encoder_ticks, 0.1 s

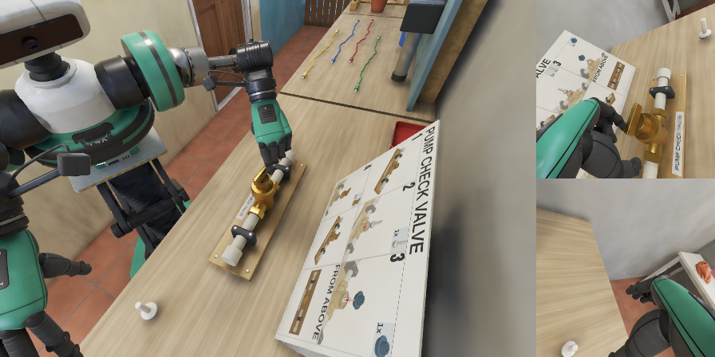R joints 113 35 -80 104 -114 100 -99, 547 -90 1047, 0 0 -100, 96 -30 0, 96, tips 15 -12 123, 21 106 124, 4 106 125, -13 107 122, -28 104 102. L joints -8 77 40 132 85 -77 13, 427 306 985, 1 0 -100, -93 37 -1, 27, tips 15 -19 125, 15 -78 125, 6 -44 74, -10 -40 66, -22 -39 60. Torso joints 187. Base. Camera 770 90 1396, -55 35 -76, 58 81 -5
3338,2447,1135,3233,755,3188,918,96,15,-12,123,21,106,124,4,106,125,-13,107,122,-28,104,102,1953,2928,2507,3544,3018,1176,2199,27,15,-19,125,15,-78,125,6,-44,74,-10,-40,66,-22,-39,60,187,0,0,2048

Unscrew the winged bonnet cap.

3338,2447,1135,3232,755,3188,918,96,15,-12,123,21,106,124,4,106,125,-13,107,122,-28,104,102,1952,2966,2494,3571,2958,1178,2351,18,15,-30,124,15,-79,125,6,-43,74,-10,-41,66,-21,-39,60,187,0,0,2048
